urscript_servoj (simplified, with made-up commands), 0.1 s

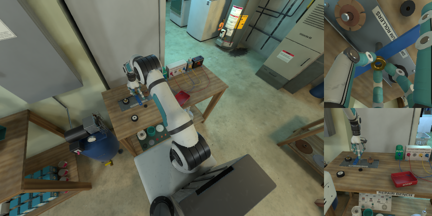R joints -2 59 69 0 51 -89, 726 29 951, 0 0 -100, -2 100 0, 23, tips 0 -19 146, 100 -33 140, 12 16 146, -11 15 146, -93 -30 143. Torso joints 812. Camera 6 155 1746, 49 -26 -83, -47 -88 0
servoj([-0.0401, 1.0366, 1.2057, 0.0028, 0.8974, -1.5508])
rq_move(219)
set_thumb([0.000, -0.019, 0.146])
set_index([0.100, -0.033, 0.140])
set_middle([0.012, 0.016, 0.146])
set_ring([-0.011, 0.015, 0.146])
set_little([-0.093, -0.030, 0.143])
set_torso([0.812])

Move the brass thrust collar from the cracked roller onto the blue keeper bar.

servoj([-0.0481, 1.0617, 1.1951, 0.0074, 0.8822, -1.5452])
rq_move(243)
set_thumb([0.000, -0.009, 0.141])
set_middle([0.006, 0.008, 0.141])
set_ring([-0.005, 0.008, 0.142])
set_little([-0.089, -0.029, 0.145])
